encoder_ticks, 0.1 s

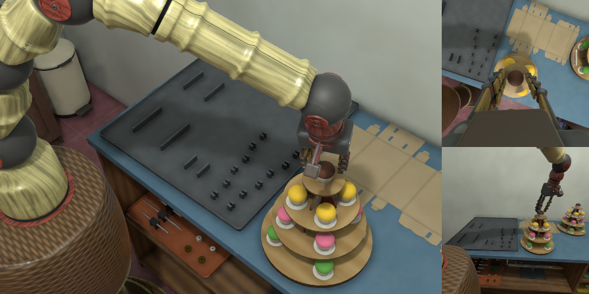R joints 58 20 20 81 24 57 -94, 457 -502 1093, 32 13 -94, 39 -92 1, 51. Torso joints 248. Base. Camera -144 -846 1899, 45 50 -74, 68 -73 -7
2707,2280,2271,2971,2320,2699,983,51,248,0,0,2048

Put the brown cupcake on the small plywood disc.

2709,2247,2257,2980,2311,2733,997,51,249,0,0,2048
